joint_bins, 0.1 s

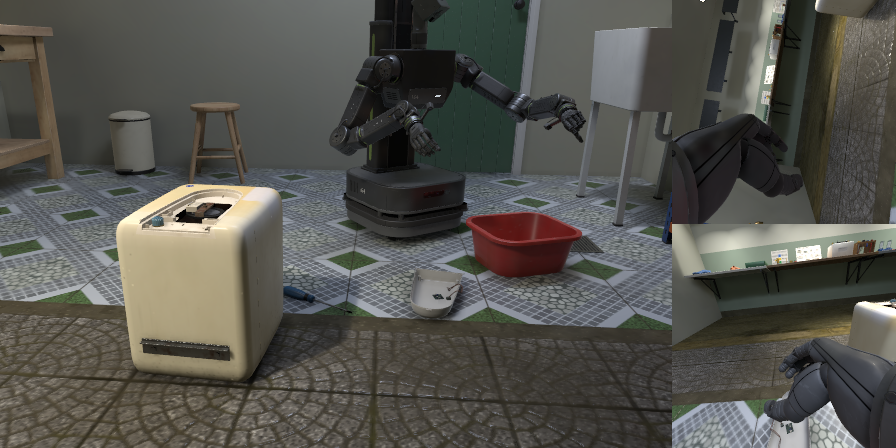R joints -1 32 -5 130 1 -69 93, 513 -267 462, 64 39 -67, 58 -81 9, 40, tips 13 13 104, 17 66 105, 3 65 105, -10 66 102, -23 68 92. L joints 54 27 -42 70 67 -30 -58, 740 143 500, 74 -3 -68, -35 85 -41, 21, tips 12 -16 104, 13 -63 106, 5 -36 62, -8 -34 56, -18 -33 50. Torso joints 238. Base. Camera 1867 -1420 779, -82 47 -31, 50 87 0

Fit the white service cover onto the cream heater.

128 128 128 128 128 128 128 127 128 128 128 128 128 128 128 128 128 128 128 128 128 128 128 128 128 128 128 128 128 128 68 128 128 128 128 128 128 128 128 128 128 128 128 128 128 128 128 128 128 128
